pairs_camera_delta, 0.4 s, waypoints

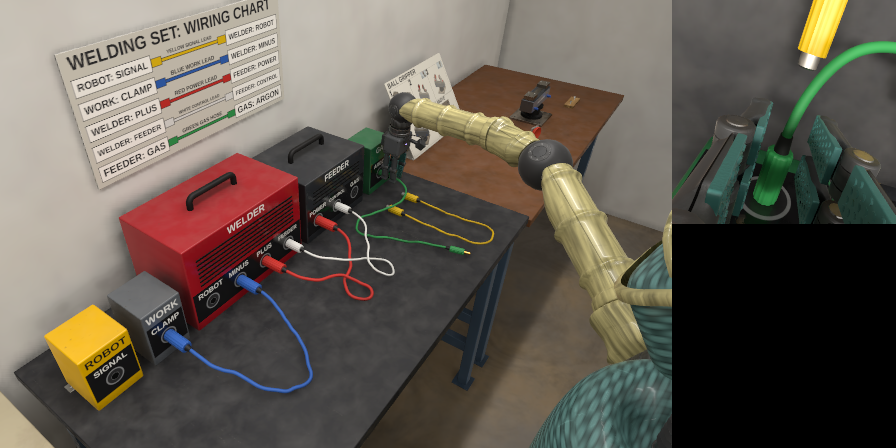R 180 -162 1654, -7 77 63, -58 48 -65, 29. Base. Camera 932, 0 -80 -60

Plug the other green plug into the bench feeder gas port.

position x=+3 y=-7 z=-8 rotation rx=-0.2 ry=+0.5 rz=-0.4 grip=+12 | base forward=+0 left=+0 turn_left=+0.0
